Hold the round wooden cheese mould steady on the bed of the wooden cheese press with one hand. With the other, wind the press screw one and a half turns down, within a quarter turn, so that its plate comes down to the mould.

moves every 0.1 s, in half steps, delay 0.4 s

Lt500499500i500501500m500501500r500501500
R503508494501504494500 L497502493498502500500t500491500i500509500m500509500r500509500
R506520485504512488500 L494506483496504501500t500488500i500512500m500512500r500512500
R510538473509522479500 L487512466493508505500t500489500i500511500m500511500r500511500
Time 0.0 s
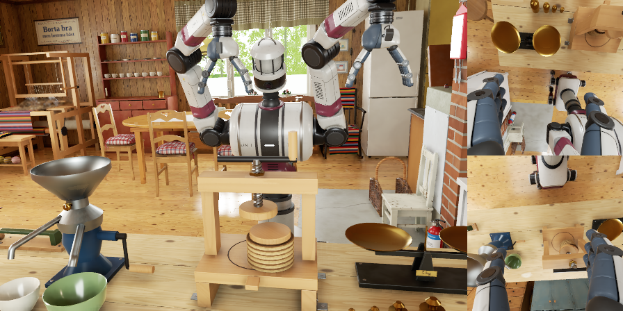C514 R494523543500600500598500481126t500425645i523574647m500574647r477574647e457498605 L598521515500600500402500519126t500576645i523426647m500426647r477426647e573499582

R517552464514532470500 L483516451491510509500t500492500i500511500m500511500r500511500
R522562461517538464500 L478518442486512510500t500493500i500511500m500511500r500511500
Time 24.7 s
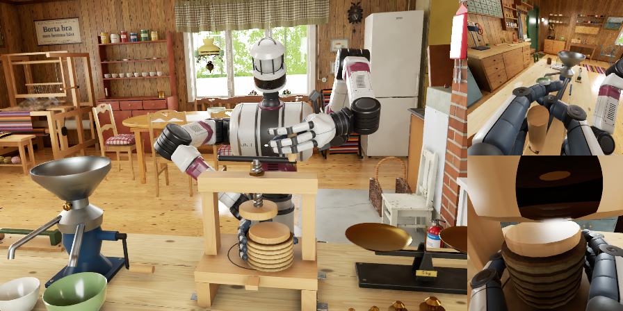C514 R518618477524503403403500476115t500433646i523565647m500565647r477565647e448566560 L524552478403521486486500599000t500493638i523516637m500486649r477511638e593511559

Lt500503501i500491505m500513496r500492504
Lt500513504i500486505m500508498r500490505
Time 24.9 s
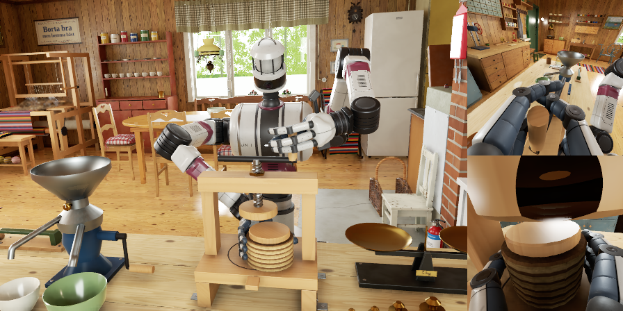C514 R518618477524504403403500476115t500433646i523565647m500565647r477565647e448566560 L524552479403521486486500599000t500494639i523516638m500485650r477511640e593510560

Lt500511503i500489503r500492503
Lm500505498
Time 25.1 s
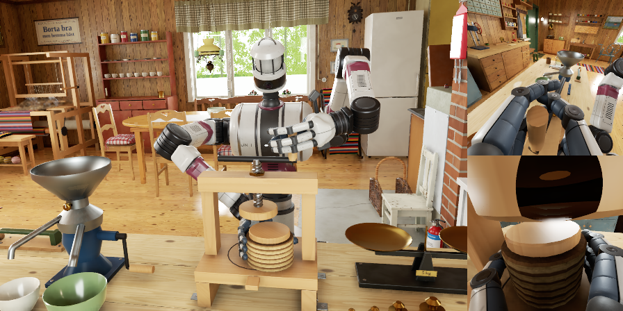C514 R518618477524504403403500476115t500433646i523565647m500565647r477565647e448566560 L524552479403521486486500599000t500495640i523512640m500485650r477508641e593510560

hold
Lt500487492i500506497m500510496r500507497
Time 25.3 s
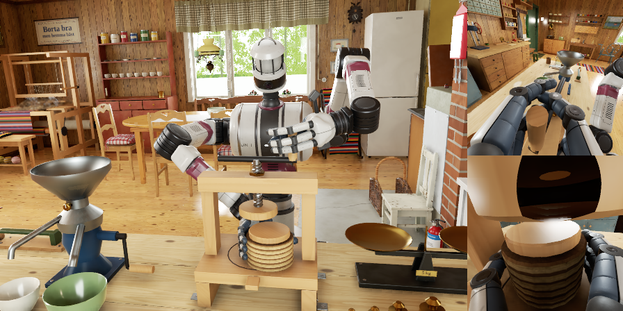C514 R518618477524504403403500476115t500433646i523565647m500565647r477565647e448566560 L524552479403521486486500599000t500497641i523507643m500487650r477504644e593510560

Lt500474483i500514493m500517492r500514493
L497500492t500473481i500515492m500518491r500515492
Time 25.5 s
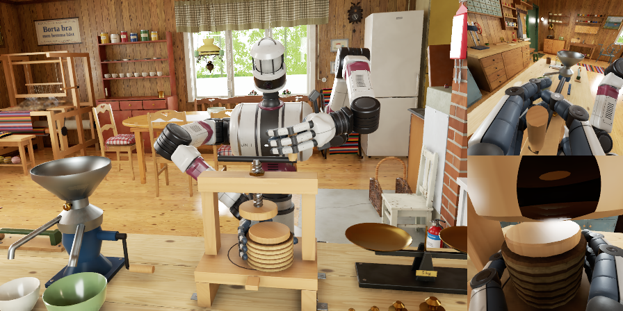C514 R518618477524504403403500476115t500433646i523565647m500565647r477565647e448566560 L524552479403521486486500599000t500505645i523499646m500490649r477498646e593510560

L495500479t500483489i500506497m500515493r500507497
L487500464t500493495i500497501m500513494r500498501
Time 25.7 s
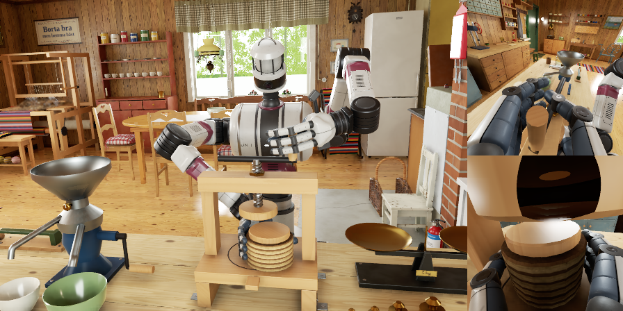C514 R518618477524504403403500476115t500433646i523565647m500565647r477565647e448566560 L524552479403521486486500599000t500508644i523497646m500492648r477496646e593510560

L475500446t500501499i500492504m500511496r500492504
L458502438t500506502i500491505m500507498r500490505e462554456
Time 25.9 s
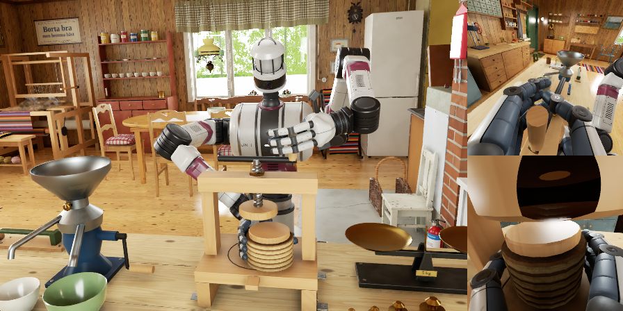C514 R518618477524504403403500476115t500433646i523565647m500565647r477565647e448566560 L524552479403521486486500599000t500502641i523503644m500492648r477502644e593510560

L442502437t500505503i500495504m500505499r500491504e452562457
L427500447m500504499
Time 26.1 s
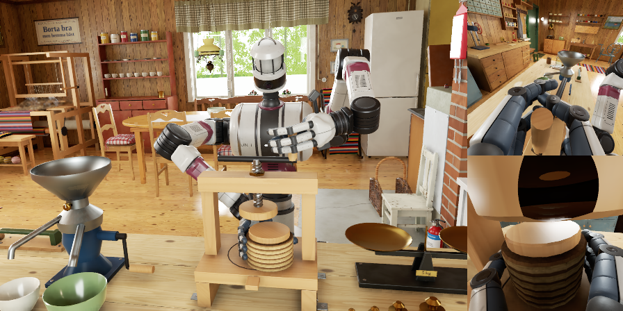C514 R518618477524504403403500476115t500433646i523565647m500565647r477565647e448566560 L523552477403521486486500599000t500496638i523510640m500489649r477510640e592512558

L417500462i500500501
L411498483r500499501
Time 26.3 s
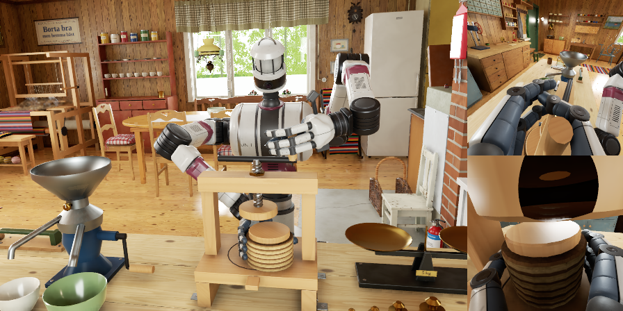C514 R518618477524504403403500476115t500433646i523565647m500565647r477565647e448566560 L521552472403521487486500599000t500498639i523506641m500489648r477507642e590516554

L411498503
L410500524t500504501i500497500m500503499
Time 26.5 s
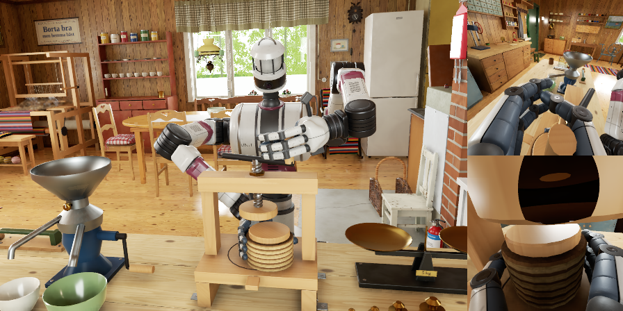C514 R518618477524504403403500476115t500433646i523566647m500566647r477565647e448566560 L515552465403521487486500599000t500502640i523501645m500490649r477500645e585522549

L417500541
L431500557t500500501i500501501e466454540
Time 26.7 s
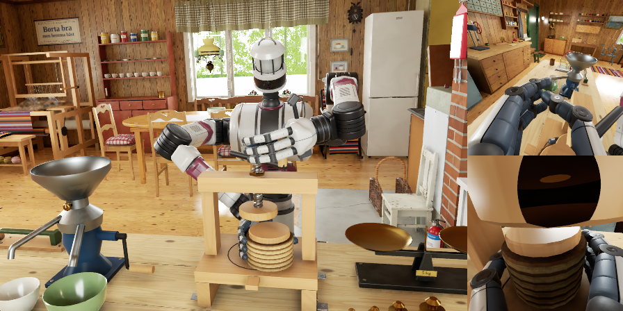C514 R518618477524504403403500476115t500433646i523566647m500566647r477565647e448566560 L507552461403521487486500599000t500503641i523501646m500490649r477498645e580529545

L438500584t500494497i500505499m500506497r500504498e472430557
L460488595t500482490i500512495m500513494r500511495e491404576
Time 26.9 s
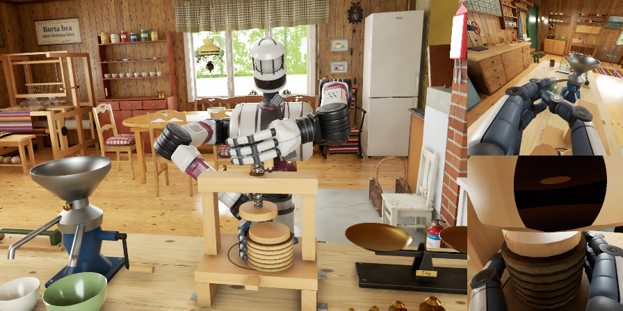C514 R518618477524504403403500476115t500433646i523566647m500566647r477565647e448566560 L497552461403521487487500599000t500503641i523501646m500490649r477498646e575533545

L481496592t500479487i500512494m500515493r500512494e501412575
L502504587t500487492i500505497m500511495r500506497e513424566
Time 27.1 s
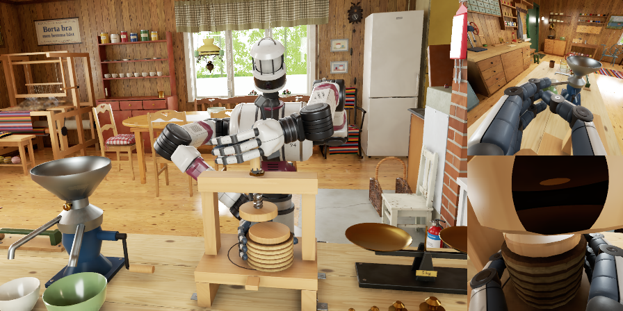C514 R518618476524504403403500476115t500433646i523566647m500566647r477565647e448566560 L489552463403521487487500599000t500505642i523499646m500490649r477497646e571533546

L520500590t500496498i500498502m500509497r500499501e524432562
L541498585t500504501i500493504m500506498r500494503e534438557
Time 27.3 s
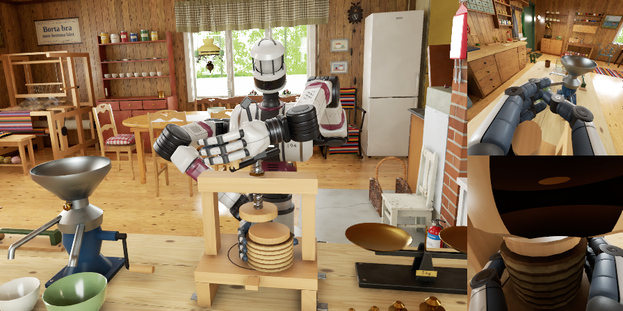C514 R518619477524504403403500476115t500433646i523566647m500566647r477565647e448566560 L482552471403521489489500599000t500504642i523501646m500491648r477497646e568527551

L556502573t500507503i500492504m500504499r500493503e541448552
L569502558r500496502e548456543
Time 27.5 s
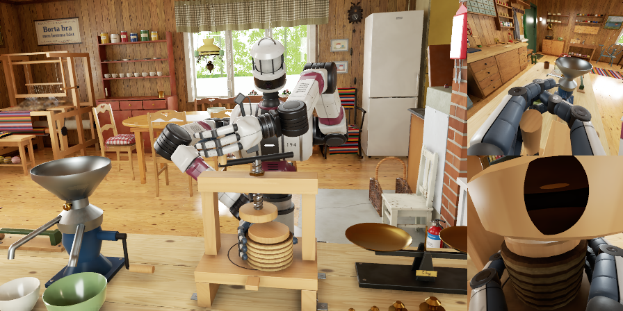C514 R518618477524504403403500476115t500433646i523566647m500566647r477565647e448567560 L479552481403521487487500599000t500498639i523509642m500490648r477504643e567518558

L579502543e552466534
L587498525e553476522
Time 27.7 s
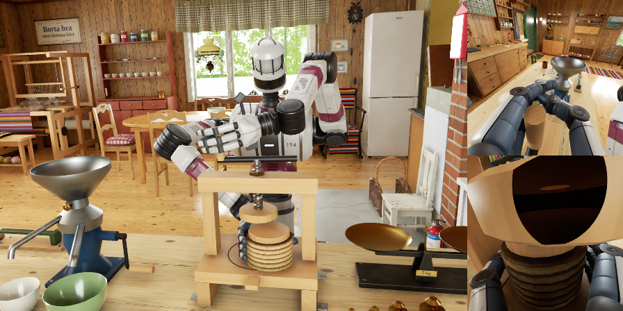C514 R518618477524504403403500476115t500433646i523566647m500566647r477565647e448566560 L481552490403520486486500599000t500497639i523510642m500489649r477504643e570511565

L590500505e553486510
L591502483t500487493i500505497m500509496r500507496e551496495
